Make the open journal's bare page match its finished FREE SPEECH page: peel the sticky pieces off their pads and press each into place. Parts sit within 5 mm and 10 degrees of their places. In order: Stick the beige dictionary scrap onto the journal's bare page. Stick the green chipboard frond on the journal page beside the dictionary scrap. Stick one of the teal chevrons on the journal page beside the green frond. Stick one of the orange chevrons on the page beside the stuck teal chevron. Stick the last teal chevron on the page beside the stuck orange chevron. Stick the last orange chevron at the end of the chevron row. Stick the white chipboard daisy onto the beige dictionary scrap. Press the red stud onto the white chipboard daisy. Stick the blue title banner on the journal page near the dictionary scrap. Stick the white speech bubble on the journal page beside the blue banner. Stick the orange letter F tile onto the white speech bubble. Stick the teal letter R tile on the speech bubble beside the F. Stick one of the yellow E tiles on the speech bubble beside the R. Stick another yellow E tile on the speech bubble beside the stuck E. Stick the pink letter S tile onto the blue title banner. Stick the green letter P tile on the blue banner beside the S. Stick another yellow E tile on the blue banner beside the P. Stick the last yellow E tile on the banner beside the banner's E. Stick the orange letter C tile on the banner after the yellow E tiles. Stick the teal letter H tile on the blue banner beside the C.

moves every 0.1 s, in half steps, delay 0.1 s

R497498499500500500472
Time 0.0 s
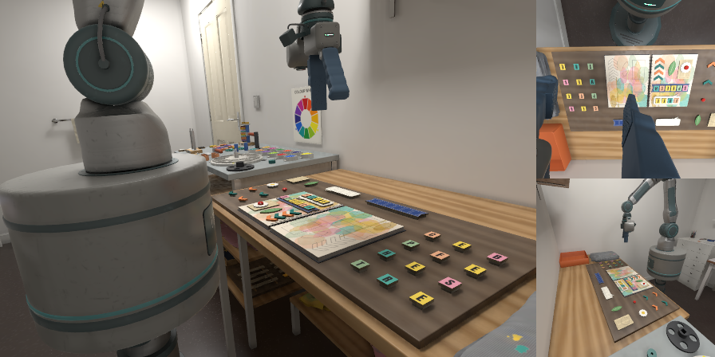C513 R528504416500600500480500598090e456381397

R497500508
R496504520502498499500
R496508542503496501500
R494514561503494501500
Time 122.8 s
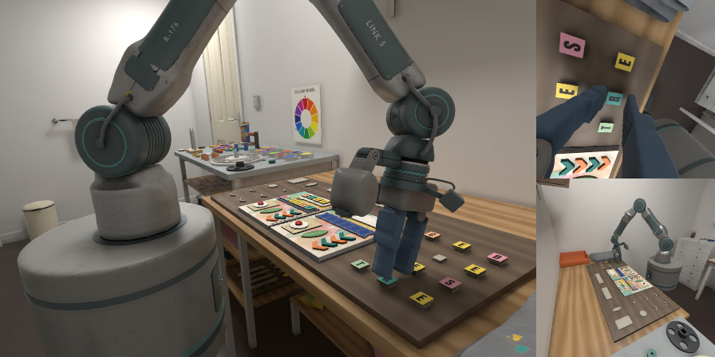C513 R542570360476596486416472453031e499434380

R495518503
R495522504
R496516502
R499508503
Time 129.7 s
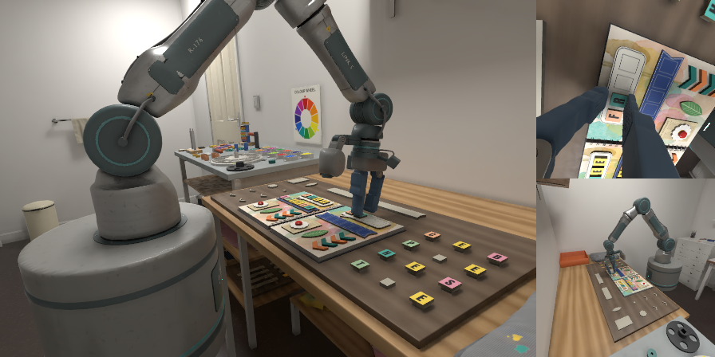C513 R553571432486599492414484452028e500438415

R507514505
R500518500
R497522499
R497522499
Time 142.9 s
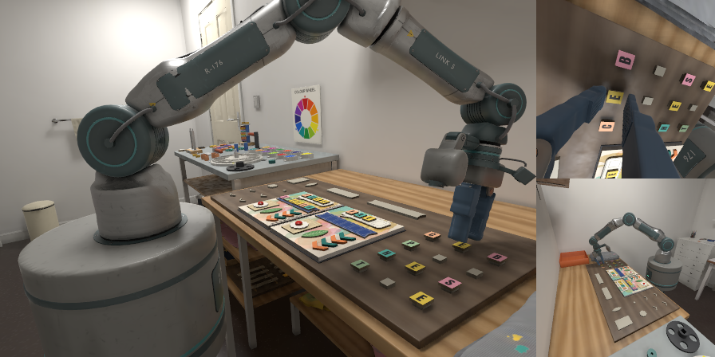C513 R588570386475596486416472454031e522460394

R496522497
R500518500
hold
R501502502
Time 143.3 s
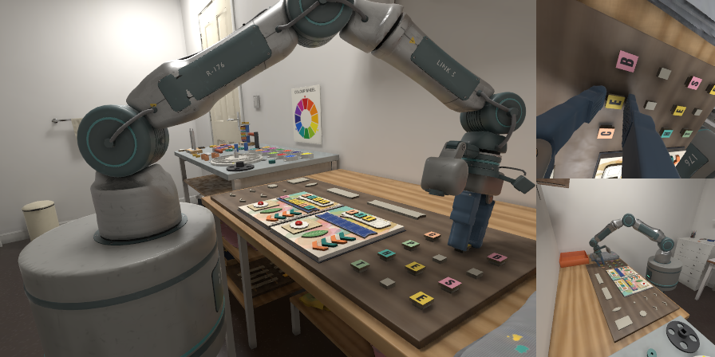C513 R588574386475596486416471453031e523462393

hold
hold
R498498501500500500489
hold
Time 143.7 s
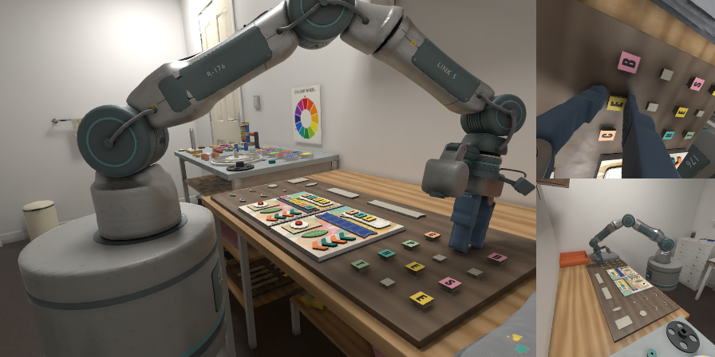C513 R588575386475596486416472453031e523463394

hold
hold
hold
hold
R499496503
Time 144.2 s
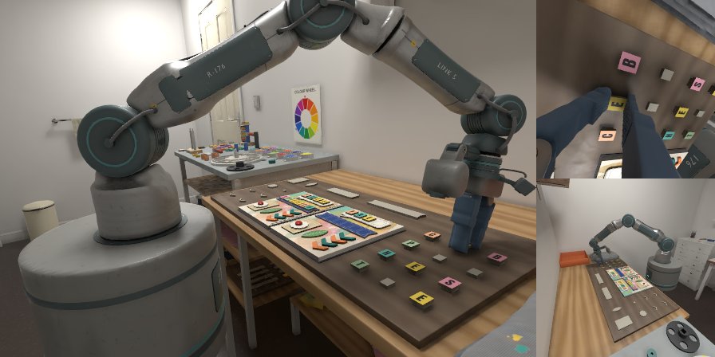C513 R588575386475596486416472453024e523463394

R502492504
R500486504
R495478507501500497500
R482466518502500495500
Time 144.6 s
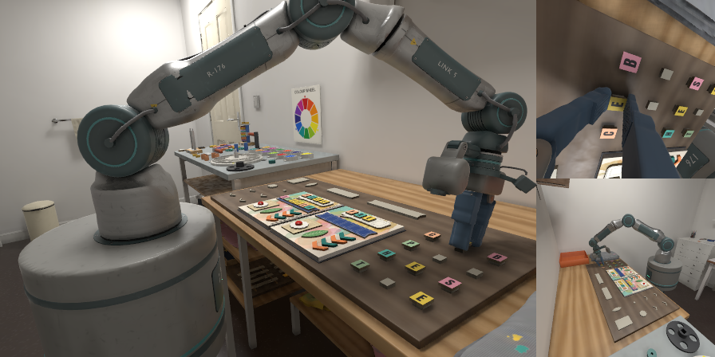C513 R588574387475596486416472453024e523463394

R468458531502500495500
R451462550503500496500
R438470566503500496500
R429478573505500496500
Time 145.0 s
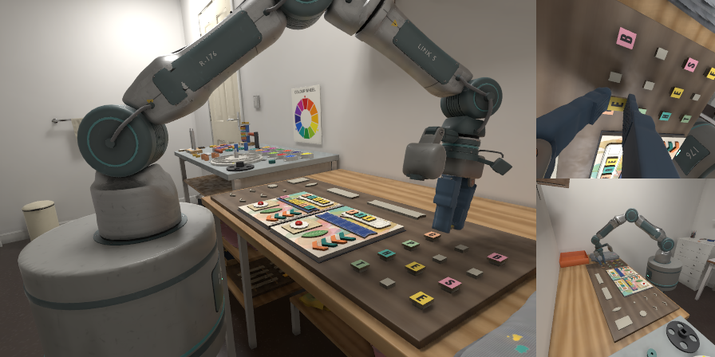C513 R580566396479597488415476453024e515450398

R427486573504500494500
R429496573505500496500
R431504569503500496500
R441508557503500496500
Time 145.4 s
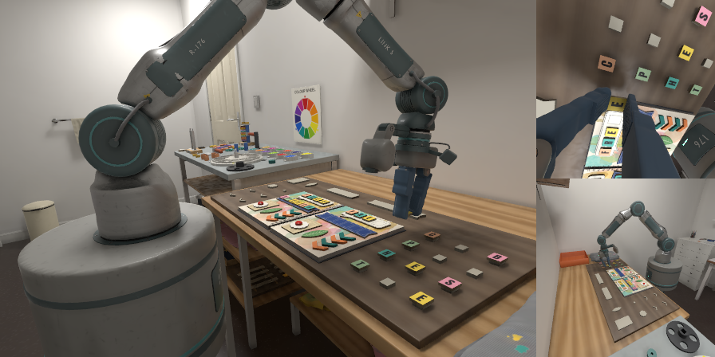C513 R567565409483598490415480452024e507441403

R455510544505500496500
R472510529
R484510517
R492506506502502499500
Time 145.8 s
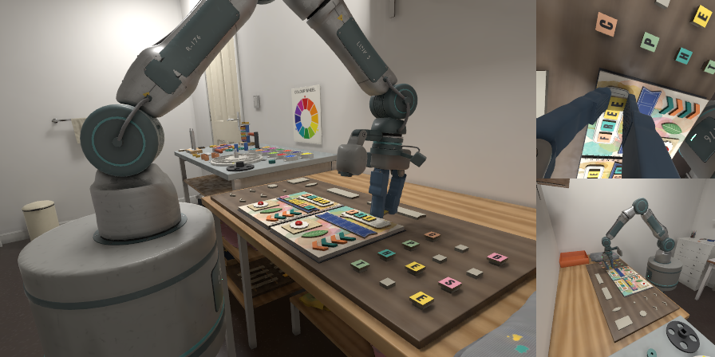C513 R559568418486599492414483451024e502437408

hold
R497496499
hold
R498500501
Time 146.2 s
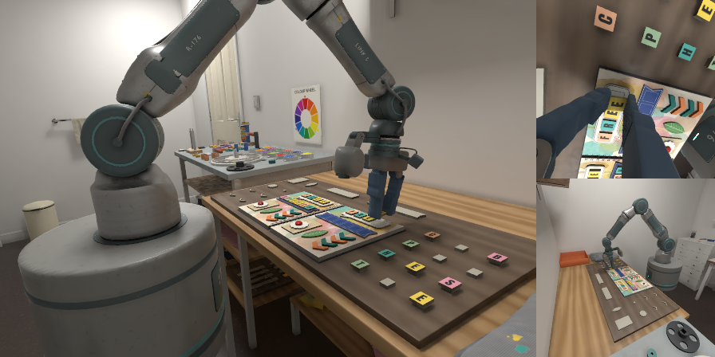C513 R559568418486599492414484452024e502437408

R499508498498498501500
R497516499
R497520499
R498516501
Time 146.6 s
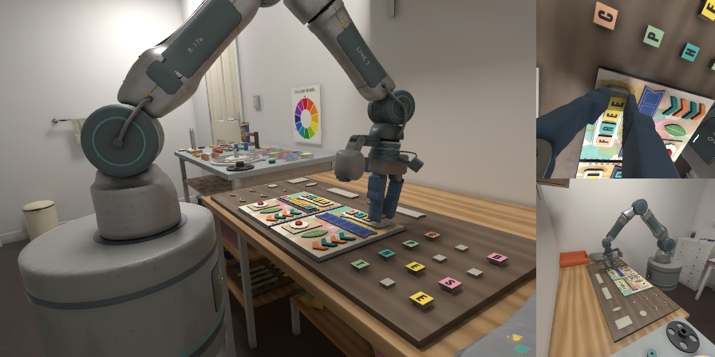C513 R559571418485599491414483452024e504439409

R499510498
R497504499500500500510
R497498499500500500504
hold
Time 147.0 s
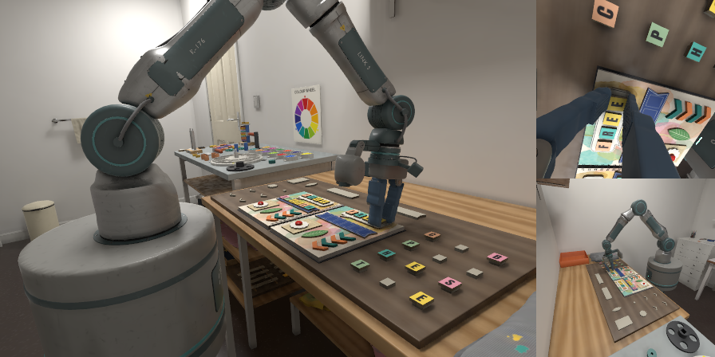C513 R559573418485599491414483452024e505440409

R500500500
hold
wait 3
R499490498
R500482500
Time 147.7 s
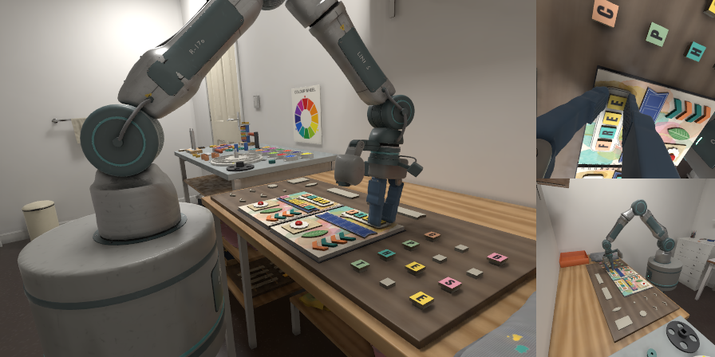C513 R558573418485599491414483451028e505440409

R511482508
R521490516
R520504513
R507514505
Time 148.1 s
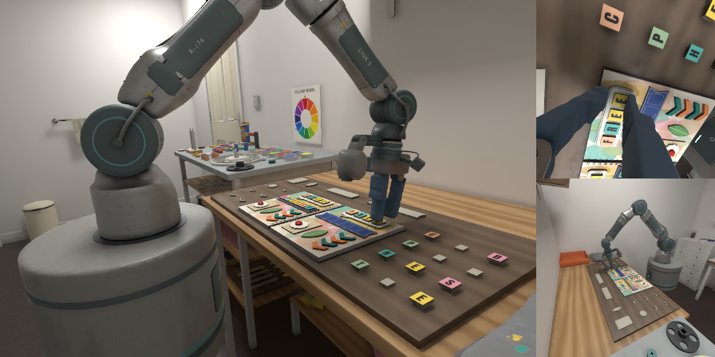C513 R561570420485599491414483452028e505440409

R497518499
R497520499
R497522499
hold
